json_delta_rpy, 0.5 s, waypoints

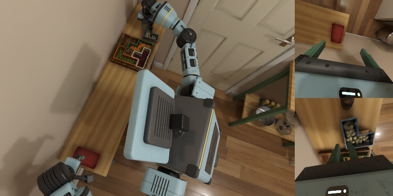R 499 -661 87, 1 0 -100, -99 -12 -1, 26. L 469 313 274, 0 0 -100, 0 100 0, 110. Base. Camera 297 182 1063, 1 -34 -94, -93 -34 12

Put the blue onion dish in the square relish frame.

{"right": {"position": {"x": -3.0, "y": -2.1, "z": -51.8}, "rotation": {"roll": 0.6, "pitch": 0.2, "yaw": -1.5}}, "left": {"position": {"x": 0.0, "y": 0.3, "z": -0.1}}, "base": {"forward": -0.1, "left": -0.1, "turn_left": 0.0}}
